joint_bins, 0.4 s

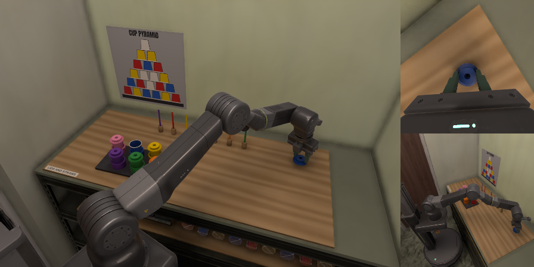R joints 16 75 28 1 61 -3, 815 -278 44, 25 -6 -97, -23 -97 0, 40. Torso joints 475. Base. Camera -145 -439 826, 65 47 -60, 58 -82 -1

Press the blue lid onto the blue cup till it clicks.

113 88 194 125 101 141 82 128 128 128 128
